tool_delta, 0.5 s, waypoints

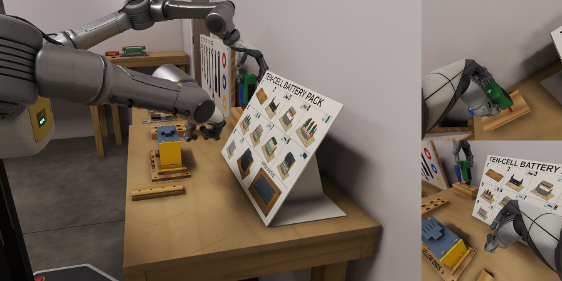R -37 316 831, -23 86 45, 89 0 45, 5, tips 17 35 122, 18 66 124, 7 46 80, -11 43 71. L 137 241 1205, 1 100 -3, -98 0 -22, 58, tips 13 -14 134, 25 -88 136, 6 -88 135, -12 -88 131. Base. Camera 448, -1 36 93, 100 2 0

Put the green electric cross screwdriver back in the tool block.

R479511437500500500501t500500500i500500500m500500500r500500500 L503500425500500500501t500500500i500500500m500500500r500500500 B500500500
